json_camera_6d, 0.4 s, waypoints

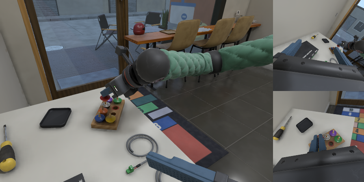R -103 4 566, -70 33 63, 48 -44 76, 5. L -7 119 161, -81 -13 57, 53 -57 62, 110. Camera 402, 1 -86 -50
{"right": {"position": [-0.103, 0.004, 0.566], "rotation": [-0.533, -0.832, -0.153, 0.476, -0.445, 0.759], "gripper": 0.005}, "left": {"position": [-0.007, 0.119, 0.161], "rotation": [-0.245, -0.808, -0.536, 0.534, -0.574, 0.621], "gripper": 0.110}}

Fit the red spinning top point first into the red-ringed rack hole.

{"right": {"position": [-0.093, 0.005, 0.569], "rotation": [-0.514, -0.844, -0.151, 0.489, -0.433, 0.757], "gripper": 0.000}, "left": {"position": [-0.008, 0.119, 0.161], "rotation": [-0.244, -0.808, -0.536, 0.534, -0.573, 0.621], "gripper": 0.110}}
